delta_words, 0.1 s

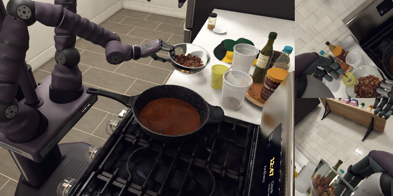R 101 587 961, 76 64 11, 62 -77 17, 0, tips 16 35 139, 21 52 141, 4 48 140, -13 50 136, -28 62 121. L 68 354 1013, 0 100 0, -91 0 41, 114, tips 15 24 137, 21 -109 141, 4 -109 140, -13 -110 136, -28 -111 118. Camera 760, 0 65 76, 100 0 0

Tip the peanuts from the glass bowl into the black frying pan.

R left 9 up 25 near 17 tipaway 9 cw 2 tipleft 4 close 1t500527489i498484492m500493496r501495498l499497499 L right 0 tipaway 0
